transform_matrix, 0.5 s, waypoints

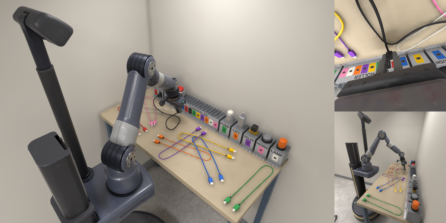R 577 194 77, 32 4 -95, -13 99 0, 17. Base. Camera -222 -645 939, 52 61 -60, 75 -66 -3
matrix: -0.937 -0.134 0.324 0.577 -0.128 0.991 0.040 0.194 -0.326 -0.004 -0.945 0.077; gripper: 0.017
base: 0.000 0.000 0.000

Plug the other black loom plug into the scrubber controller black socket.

matrix: -0.908 -0.054 0.414 0.610 -0.049 0.999 0.022 0.171 -0.415 -0.001 -0.910 0.056; gripper: 0.000
